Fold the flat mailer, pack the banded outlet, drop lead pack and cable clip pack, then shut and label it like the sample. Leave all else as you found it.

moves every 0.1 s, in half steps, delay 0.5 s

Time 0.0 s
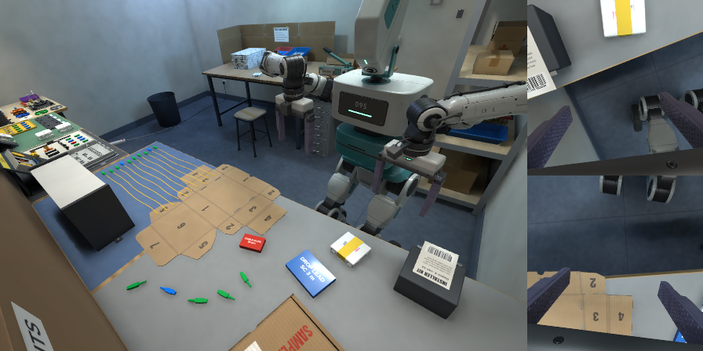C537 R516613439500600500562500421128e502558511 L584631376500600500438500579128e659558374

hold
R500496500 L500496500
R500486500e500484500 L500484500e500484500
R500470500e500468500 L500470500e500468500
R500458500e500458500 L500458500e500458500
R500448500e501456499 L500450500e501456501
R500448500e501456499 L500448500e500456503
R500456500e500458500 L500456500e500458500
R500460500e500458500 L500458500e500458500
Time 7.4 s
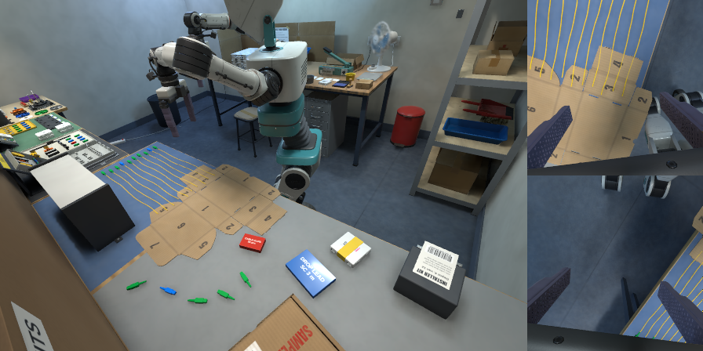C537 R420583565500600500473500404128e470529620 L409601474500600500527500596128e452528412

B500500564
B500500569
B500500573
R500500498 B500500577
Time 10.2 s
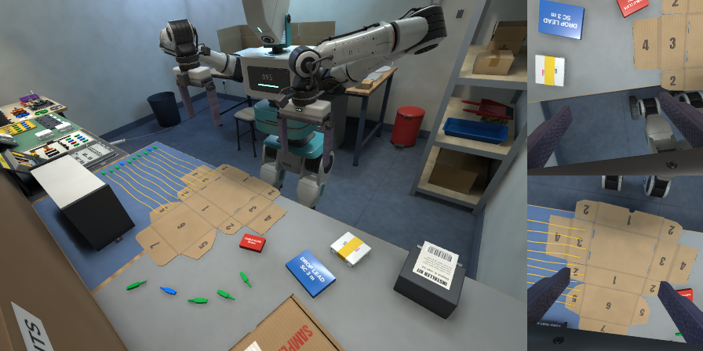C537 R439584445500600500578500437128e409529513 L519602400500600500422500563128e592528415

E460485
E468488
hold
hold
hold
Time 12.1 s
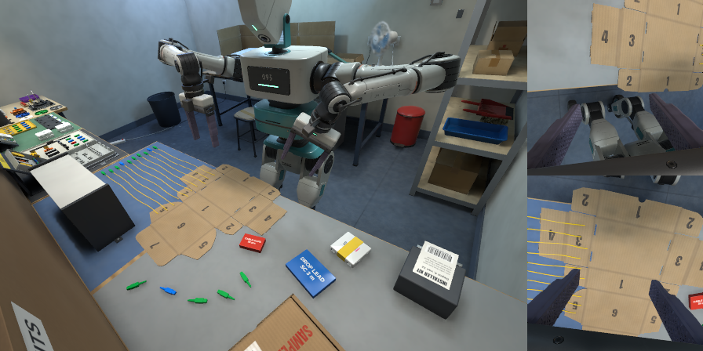C537 R434608447497600496576500435100e402539516 L515620416462588527422453541088e613560417

R487580500495502504500 L441538538529470492500e476570499
R490590498495502504500 L431540548536464481500e460592499
R501592492495502504500 L429548555540462473500e448596499
R513580482495502504500 L432560560542460469500e443604512
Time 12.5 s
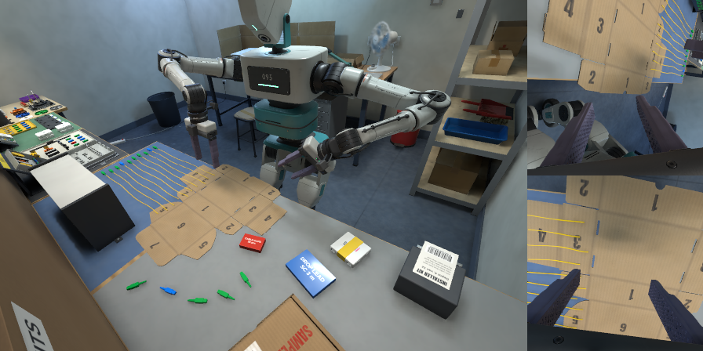C537 R430631448493599492575500434100e397548517 L505635432431559542438422509060e621585429

R521560481 L447566558540460470500
R512542490497500503500 L471566549535464474500
R503530497 L491554533526474481500
R500520500500500500500 L500528516512486490500
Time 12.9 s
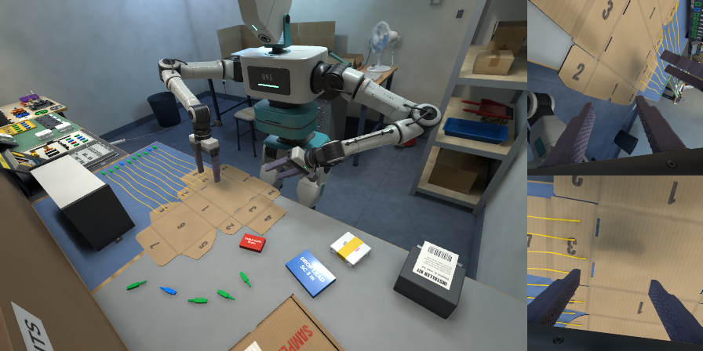C537 R427649448491599490574500432100e396556515 L491643441425553539436427476060e616597427

R500524500
hold
hold
hold
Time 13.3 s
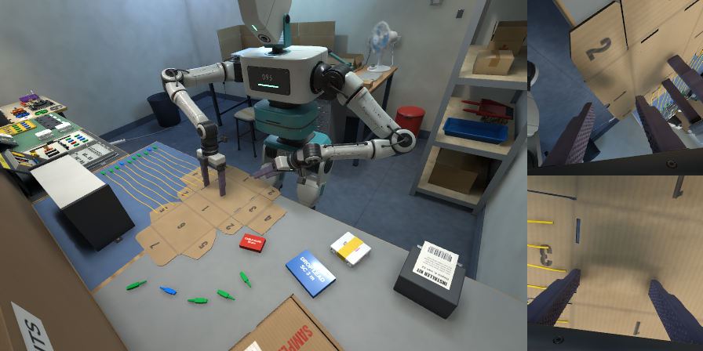C537 R430663445488599487573500432100e399564509 L480657454426557535435453440060e605617432

hold
hold
L499502496
L498502494
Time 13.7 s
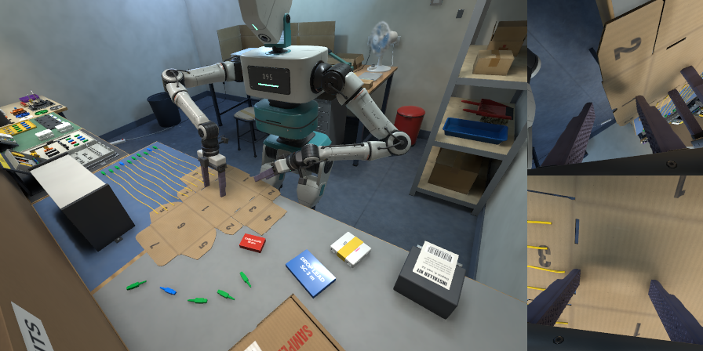C537 R430664445488598487573500432100e399564509 L480660456426559533438459433060e604620435

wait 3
L487520490487496503500
L476536480474494503500
L472528479481494502500
L475510479
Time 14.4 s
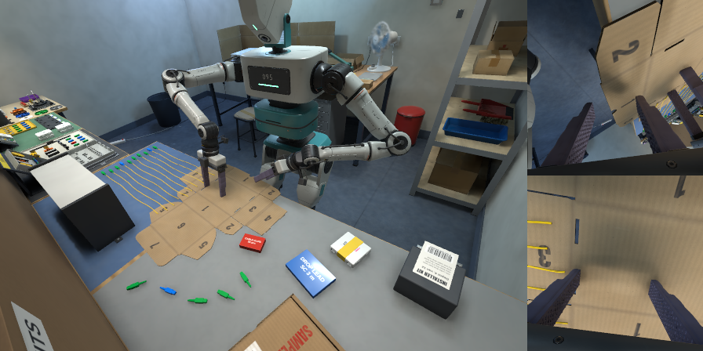C537 R430664445488598487573500432100e399564509 L480660455426559533437459434060e604620435

L482484484
L489462486
L485444484
L476436473500500500500
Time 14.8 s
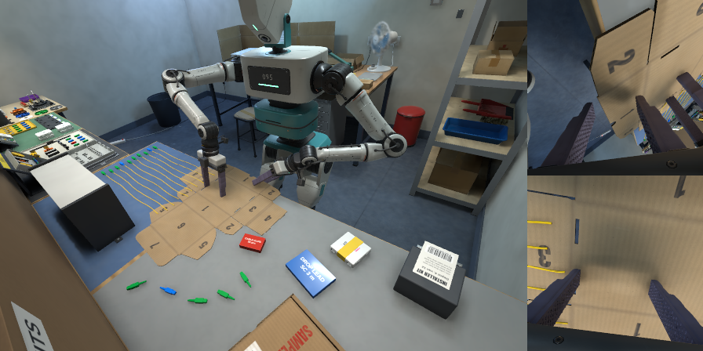C537 R430664445488598487573500432100e399564509 L477665453424561524440451437060e603623438

L463436463500498497500
R500524503 L455448457502498496500
L452466454504496492500
L454484452504496489500
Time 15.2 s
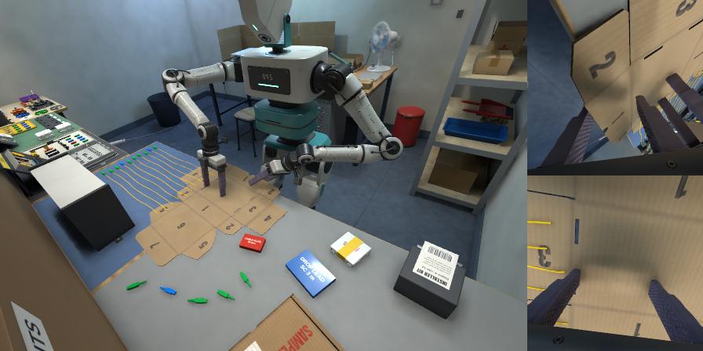C537 R430664445488598487573500432100e399564509 L474660450425561523440450437061e600625437

L454500452504494486500
L457512453505494483500
L460524457505496483500
L467530462504496486500
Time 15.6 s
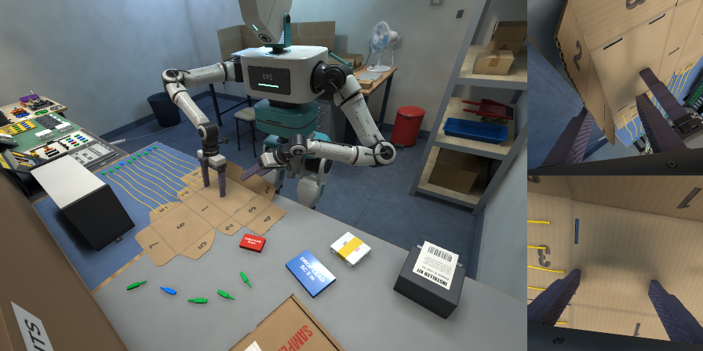C537 R430664445488598487573500431100e399564508 L467649443427564524439453436061e590626430

L477522475501496492500
L493510488
L510494500497498503500
L527482511497498505500
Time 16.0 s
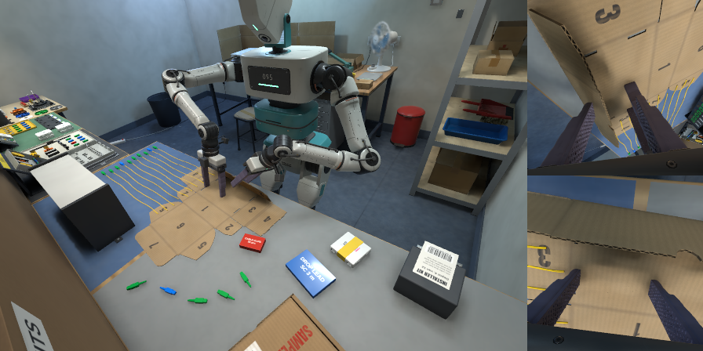C537 R430664445488598487573500431100e399564508 L459649435435571525435464433061e575627423

L542482520496500508500
L549490522498500507479e569488509
L558520533512502498500
L558544543525504493500
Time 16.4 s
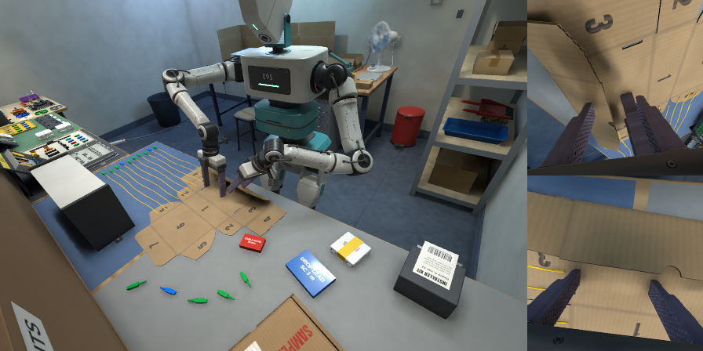C537 R430664445488598487573500431100e399564508 L456652432439575526434469432061e567626421

L534540529519504495500
L509526508
L499514498
L499506498502500499500
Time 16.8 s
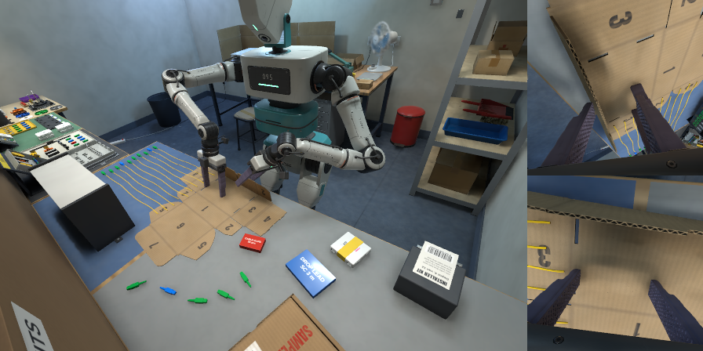C537 R430664445488598487573500431100e399564508 L466649437435572525436466432060e578625423

hold
L499502498500500500461
hold
hold
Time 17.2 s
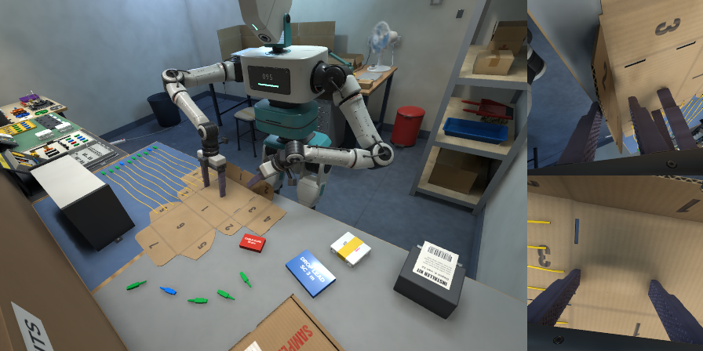C537 R430664445488598487573500431100e399564509 L472656442438571534433475430039e587625426

hold
L500502500
hold
hold
